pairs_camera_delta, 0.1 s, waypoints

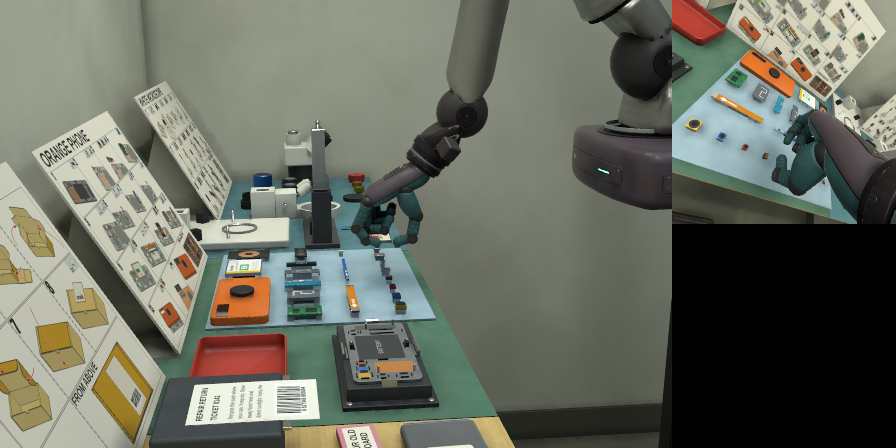R 79 38 1215, 3 97 26, -100 1 6, 8, tips 18 30 107, 18 63 108, 6 43 74, -10 40 66, -21 39 60. Base. Camera 406, -2 -97 -25

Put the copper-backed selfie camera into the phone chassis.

position x=+1 y=+30 z=+8 rotation rx=+0.0 ry=+0.0 rz=+0.0 grip=+1 thumb thumb_x=-1 thumb_y=+1 thumb_z=-1 index index_x=+0 index_y=+0 index_z=+0 middle middle_x=+0 middle_y=+1 middle_z=+0 ring ring_x=+0 ring_y=+0 ring_z=+0 little little_x=+0 little_y=+0 little_z=-2 | base forward=+0 left=+1 turn_left=+0.0
